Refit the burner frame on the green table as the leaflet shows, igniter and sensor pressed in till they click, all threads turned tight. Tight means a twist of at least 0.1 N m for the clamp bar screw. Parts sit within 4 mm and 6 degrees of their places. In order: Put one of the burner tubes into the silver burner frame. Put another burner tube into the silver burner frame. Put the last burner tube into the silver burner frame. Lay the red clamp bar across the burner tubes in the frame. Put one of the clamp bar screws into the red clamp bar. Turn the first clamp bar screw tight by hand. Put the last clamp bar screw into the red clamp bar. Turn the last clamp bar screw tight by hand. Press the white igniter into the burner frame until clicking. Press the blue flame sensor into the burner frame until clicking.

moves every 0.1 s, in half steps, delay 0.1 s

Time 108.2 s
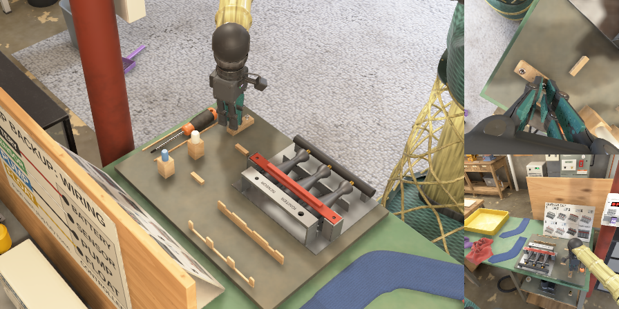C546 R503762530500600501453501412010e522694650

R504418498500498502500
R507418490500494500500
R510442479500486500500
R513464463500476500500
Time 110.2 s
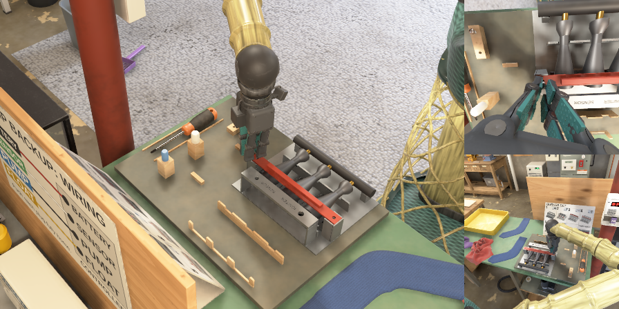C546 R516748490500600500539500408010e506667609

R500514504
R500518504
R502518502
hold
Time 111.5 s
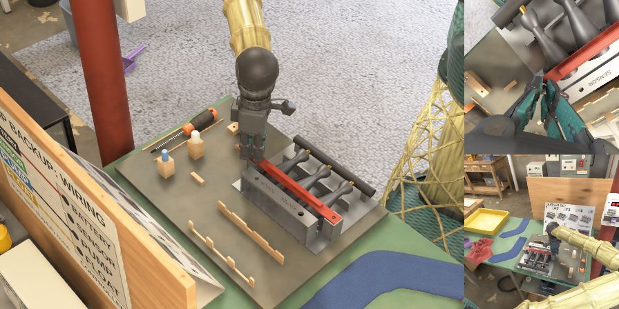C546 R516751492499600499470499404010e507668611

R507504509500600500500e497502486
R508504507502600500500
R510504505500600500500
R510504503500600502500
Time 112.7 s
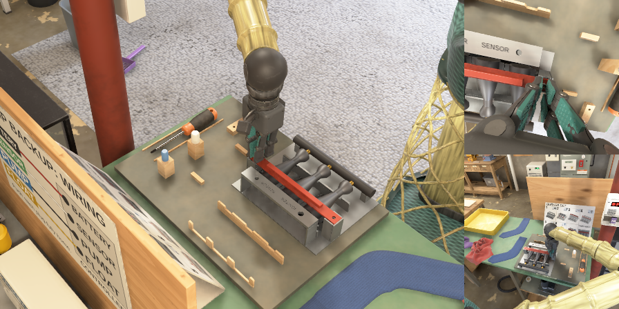C546 R520751492500600501447499585010e507667610

R500504496500574502500
R498504500500534500500
hold
R498504502
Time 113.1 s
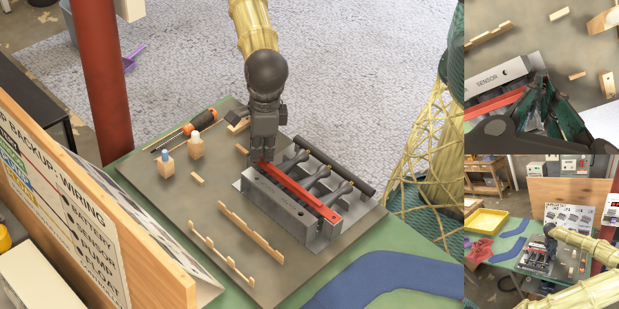C546 R521751491501600501496499600010e507666609

R498504502500500502510
R498504502500498500507
R500502502500494500500
R502502504500468500500
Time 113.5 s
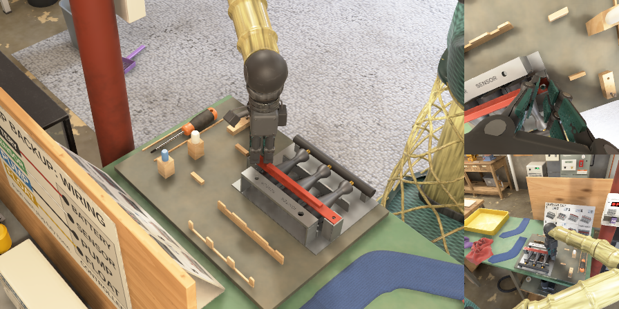C546 R520752491501600501496499600019e507666609

R501502508500432500500
R499502510500410500500
R497502510500402500500e499504492
R497502508500402500500e499506492
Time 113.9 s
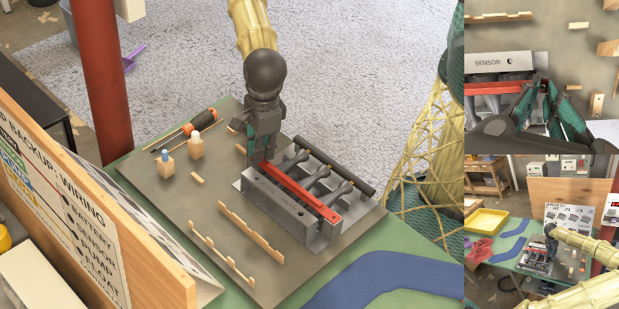C546 R520752492500600501453500588017e507666610

R498502506502402500500e497502490
R496502506502402500500
R494502504500402500500
R494502504500402500500
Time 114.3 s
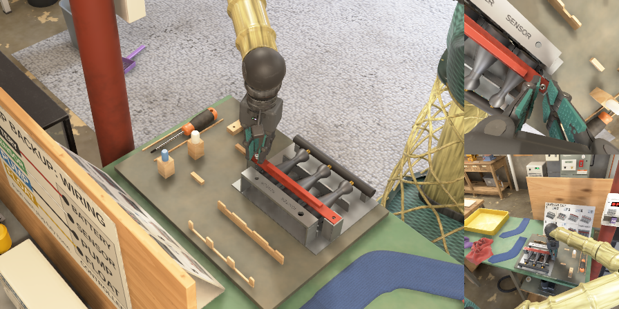C546 R519752493499600501405499532017e507668611

R494502502502402500500
R492502499502402500500
R494502498500402500500e495504482
R494502498500402500500
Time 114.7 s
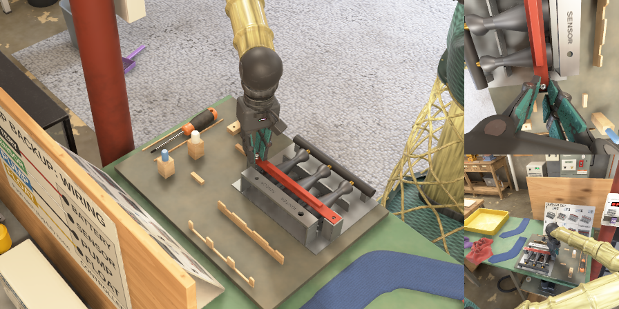C546 R517752493499600501409499458017e507668612

R496502496500402500500
R498502494500404500500
R498502494500404500500
R498502494500402500500
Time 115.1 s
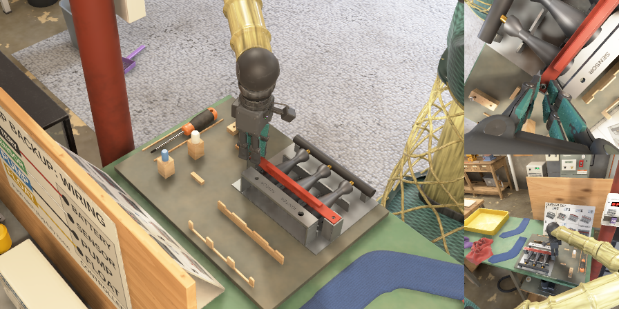C546 R516752492499600500462499407017e507668611

R501502492500402500500
R503502492500414500483e496498480
R502502496500452502500e496506480
R502500500500486502500
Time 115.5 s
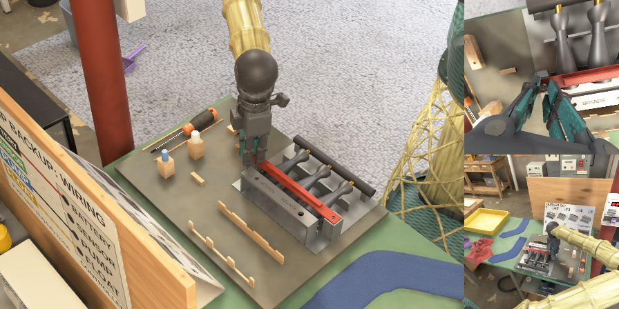C546 R516752490500600499532499405012e506668609

hold
R502500504500512500500
R502500506500550500500
R501500510500586500500
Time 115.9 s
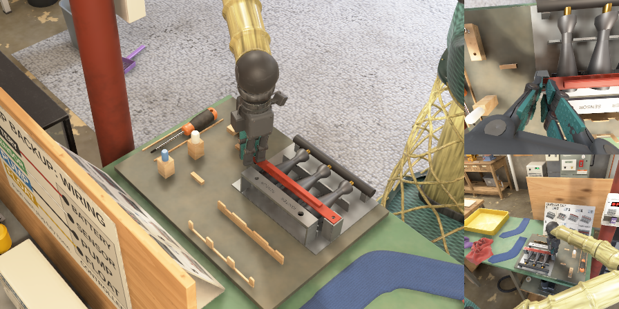C546 R516752490500600499535500406009e506669609

R501500510500598502500
R503500510500598502500
R505500508500600500500
R505500508500598500500
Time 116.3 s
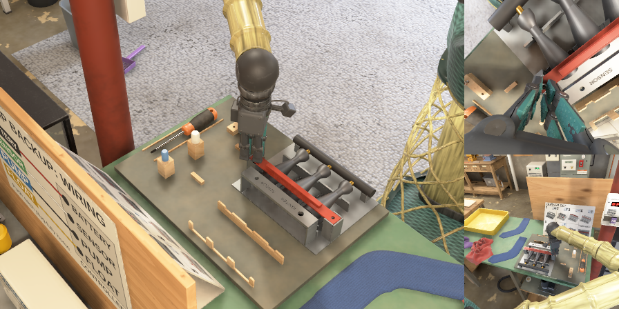C546 R516752492499600500466499406009e507669611

R508500507500598500500
R508500505500600500500e497500488
R510500505500600502500
R510500503500598502500
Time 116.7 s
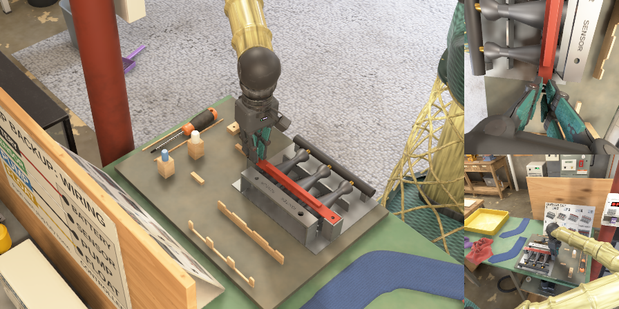C546 R517752493500600500411500455010e507669612

R510500501500598500500
R508500499500598500500
R508500497500598500500
R506500496500600502500e496498480
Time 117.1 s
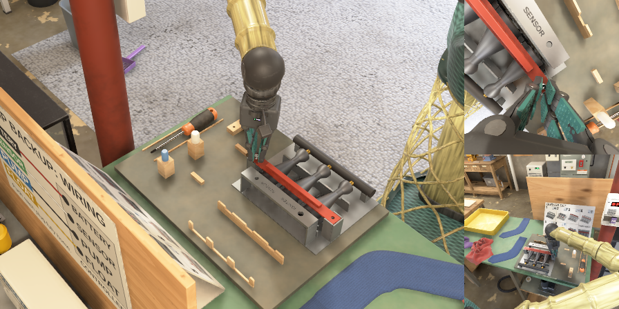C546 R519752494500600501404499528010e507668611

R506500494500600502500
R504500494500598500500
R503500492500598500500
R501502492500596502500
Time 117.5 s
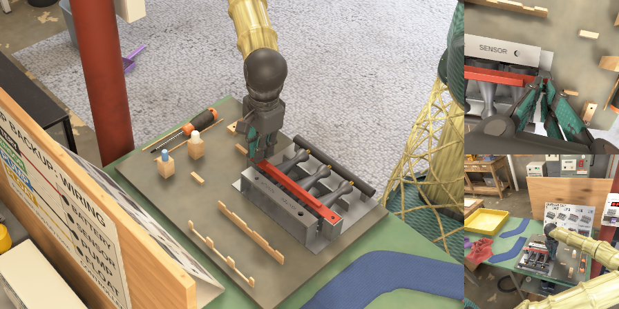C546 R521752492501600501450499587010e507667610

R500502496500566502500
hold
hold
hold
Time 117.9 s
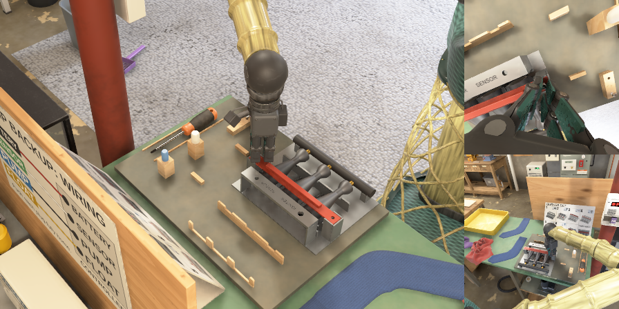C546 R521752491501600501496499600010e507666609

R498500502500498500510
R498500502500488500507
R500502506500454502500
R499502508500418502500
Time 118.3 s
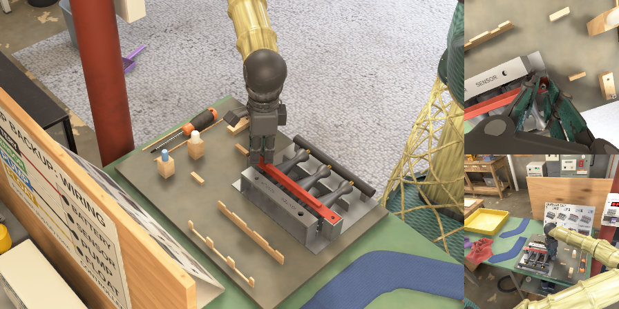C546 R520752491501600501492499600019e507666609

R499502510500404500500e498504494
R497502508500402498500e496510494
R497502508502402500500
R496502506500402500500
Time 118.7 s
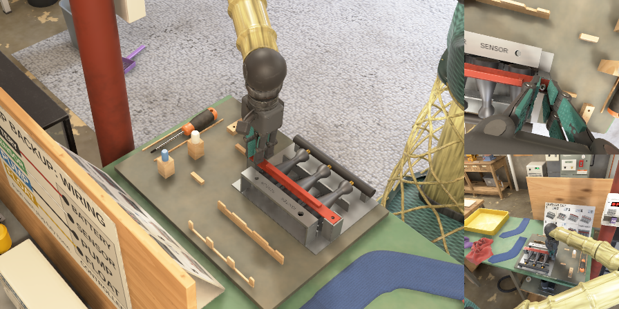C546 R520752493500600501431500573017e507668611

R496502506500402500500
R494502504500402500500
R494502502500402500500
R494502500502402500500
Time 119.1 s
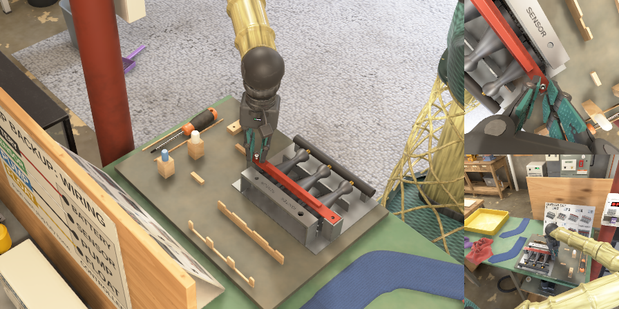C546 R518752494499600500400499506017e507668612

R494502500502402500500e495502482
R494502498500404500500
R494502498500404500500
R496502496500402500500
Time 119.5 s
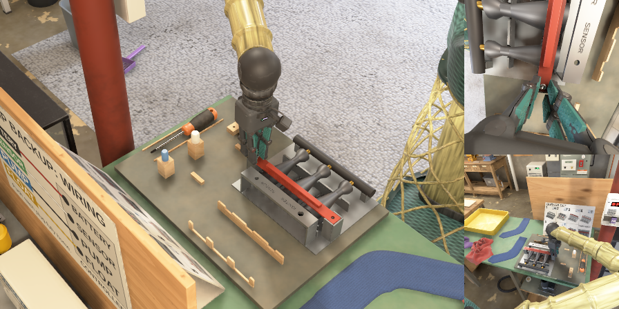C546 R516752493499600500423499436017e507669612

R498502494500402500500
R500502494500402500500
R501502492500402500500
R501502492500402502483e496498480
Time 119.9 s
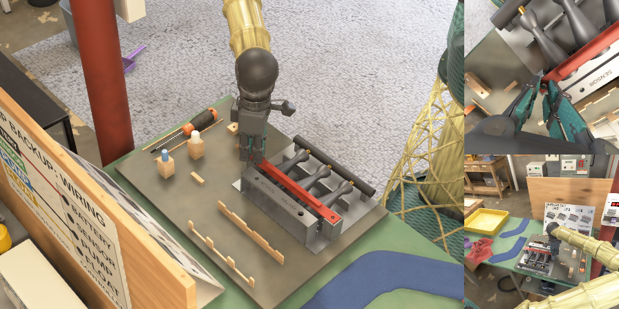C546 R516752492500600499487499401017e507668611

R500502494500428500500e496502480
R502502498500468500500
hold
hold
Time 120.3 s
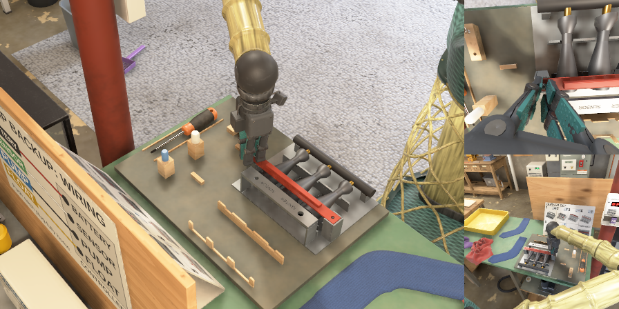C546 R516752490500600499538500408010e506668609

R502502504500528500500
R499502508500568502500
R501502510500592502500
R503502510500598500500
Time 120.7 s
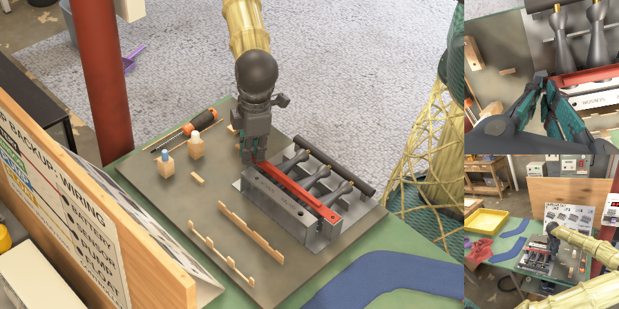C546 R516752491499600499515499401010e507668610

R503500508500598500500
R505500508500600500500
R507500509500600502500e497504488
R508500507500598502500
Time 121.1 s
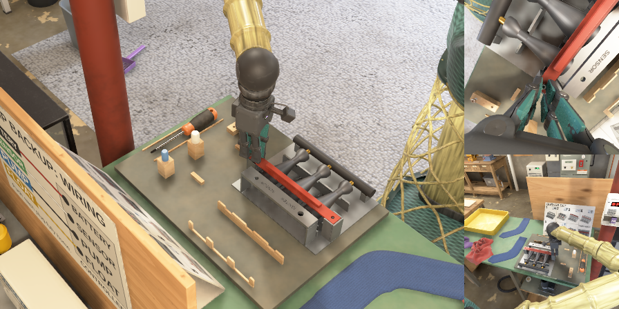C546 R516752493499600500443499418010e507668612

R508500505500598500500
R510502503500600500500
R510502501500600500500
R510502499500598500500
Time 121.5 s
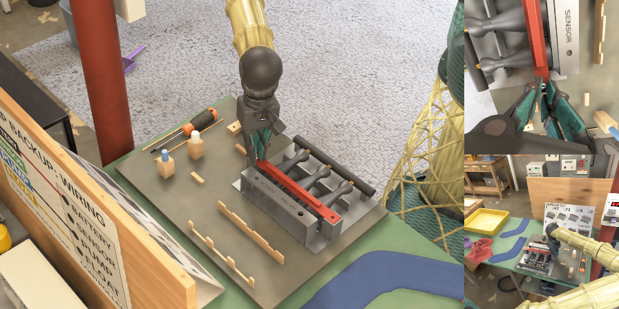C546 R518752494499600500402499480010e507669612

R508502499500598502500
R508502497500600502500
R506502494500600500500e496496476
R504502494500598500500
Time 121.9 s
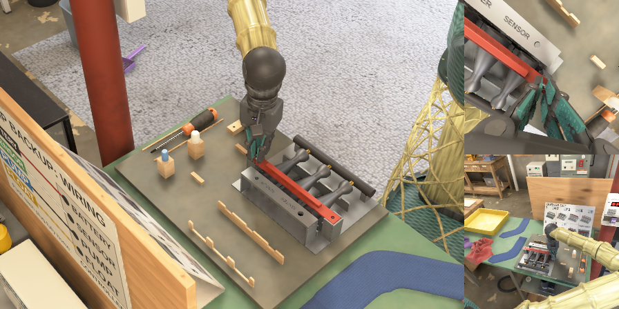C546 R520752493500600501415499553010e507667611

R505502492500598500500
R503502492500600502500
R501502492500586502500
R500502496500548500500
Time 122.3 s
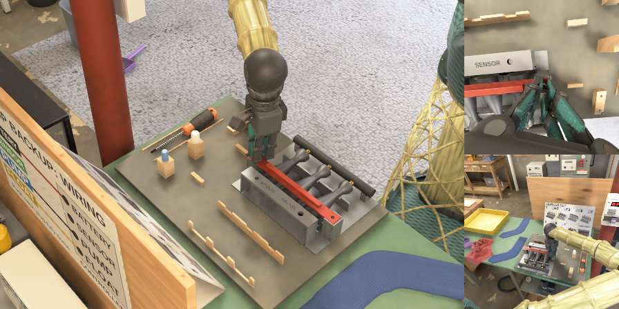C546 R521752492501600501475500597010e507666609

hold
R498502502500502500500
hold
R500502502500500500510
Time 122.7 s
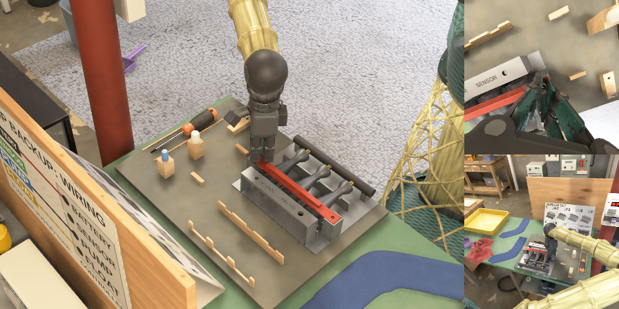C546 R521752491501600500496500600010e507666609

R500502502500496500507
R498502502500482500500
R498502502500446500500e497502488
R500502506500414500500
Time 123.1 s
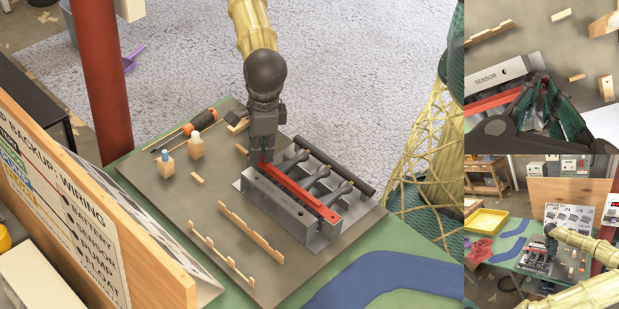C546 R520752492501600500485500599017e507666609

R499502510500402500500
R497502510502400500500
R497502508502402500500e497504492
R496502506500402500500
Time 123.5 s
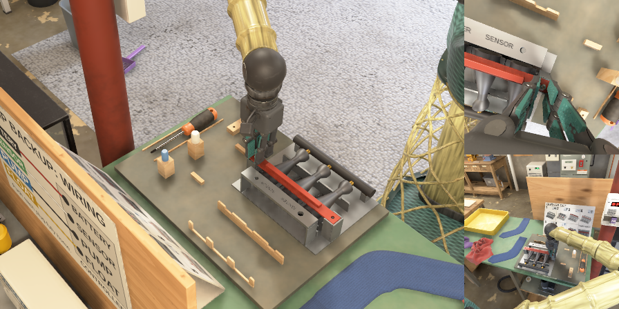C546 R519752493500600501422499563017e507667610

R494502506500402500500
R494502504500402500500
R494502502500402500500
R494502500500402500500
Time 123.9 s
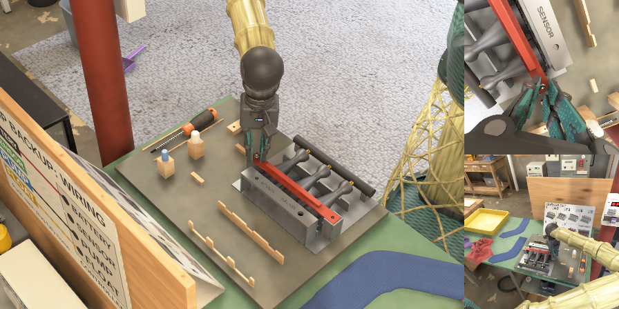C546 R518752493499600500400499493017e507668612

R494502500500402500500
R494502498500404500500e495504482
R494502496500404500500
R496502496500402500500
